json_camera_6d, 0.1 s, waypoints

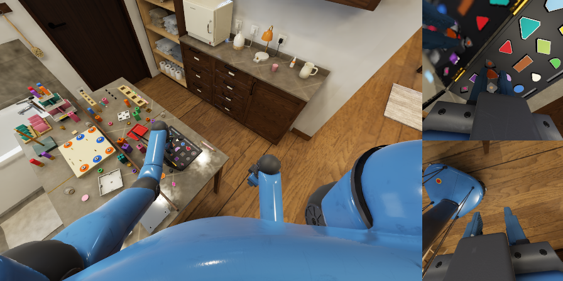R 206 191 745, 0 47 88, 70 -63 33, 42. L -250 57 942, 1 53 85, 16 -84 52, 22. Base. Camera 890, 0 -54 -84
{"right": {"position": [0.206, 0.191, 0.745], "rotation": [-0.713, -0.619, 0.330, 0.701, -0.632, 0.331], "gripper": 0.042}, "left": {"position": [-0.250, 0.057, 0.942], "rotation": [-0.987, -0.133, 0.090, 0.160, -0.839, 0.521], "gripper": 0.022}, "base": [0.000, 0.000, 0.000]}

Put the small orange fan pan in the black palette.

{"right": {"position": [0.206, 0.190, 0.745], "rotation": [-0.713, -0.619, 0.329, 0.701, -0.632, 0.331], "gripper": 0.042}, "left": {"position": [-0.250, 0.074, 0.959], "rotation": [-0.986, -0.136, 0.091, 0.164, -0.837, 0.521], "gripper": 0.018}, "base": [-0.001, 0.000, 0.000]}
